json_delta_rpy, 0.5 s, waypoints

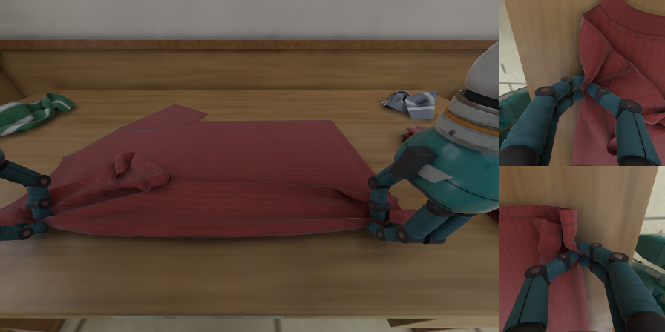R 314 -193 827, 0 1 -100, -100 -2 0, 0, tips 0 -12 144, 12 1 145, -12 1 146. L 317 319 825, -1 0 -100, 100 0 -1, 1, tips 0 16 145, 12 -3 146, -12 -2 147. Base. Head 0 42. Camera 192 0 1051, 74 0 -67, 0 -100 0

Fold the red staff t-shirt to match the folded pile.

{"right": {"position": {"x": -36.8, "y": -0.5, "z": 0.1}, "rotation": {"roll": 0.4, "pitch": 0.2, "yaw": 0.5}, "grip": 0.01, "thumb": {"thumb_x": 0.0, "thumb_y": 23.9, "thumb_z": -13.0}, "index": {"index_x": 0.0, "index_y": -17.5, "index_z": -10.5}, "middle": {"middle_x": 0.0, "middle_y": -20.7, "middle_z": -12.1}}, "left": {"position": {"x": -36.4, "y": -0.2, "z": -0.1}, "rotation": {"roll": 0.0, "pitch": -0.4, "yaw": -0.2}, "grip": 0.00, "thumb": {"thumb_x": 0.0, "thumb_y": -26.8, "thumb_z": -14.1}, "index": {"index_x": 0.0, "index_y": 20.2, "index_z": -11.7}, "middle": {"middle_x": 0.0, "middle_y": 20.9, "middle_z": -12.9}}, "base": {"forward": -0.5, "left": -0.2, "turn_left": 0.0}}
